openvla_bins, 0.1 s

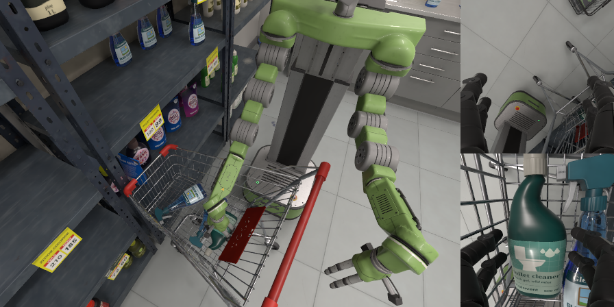R -48 356 1076, 4 64 77, -86 -37 35, 89, tips 18 -53 146, 18 52 147, -18 52 147, -18 -52 147. L 367 355 690, -4 61 79, -98 12 -14, 126, tips 18 74 147, 18 -74 147, -18 -74 147, -18 74 147. Camera 1622, 3 -61 -79

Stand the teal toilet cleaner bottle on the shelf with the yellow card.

128 129 129 128 128 128 180 128 128 128 128 128 128 128 128 128 128 128 128 128 128 128 128 128 128 255 128 128 128 128 128 128 128 128 128 128 128 128
